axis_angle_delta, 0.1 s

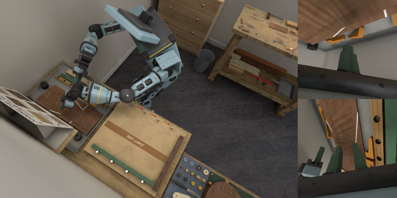R 655 23 135, 63 39 -67, -57 -35 -75, 23. L 794 176 131, 65 -6 -75, 22 97 11, 0. Base. Camera 580 855 1267, -27 -39 -88, -90 43 9

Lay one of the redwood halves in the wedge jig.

right position: 0.1 0.0 -0.1; rotation: 0.66 0.51 0.55 0.1
left position: 0.1 0.0 -0.1; rotation: 0.56 0.68 0.47 0.1; gripper: 0.0
base: -0.2 -0.2 0.8
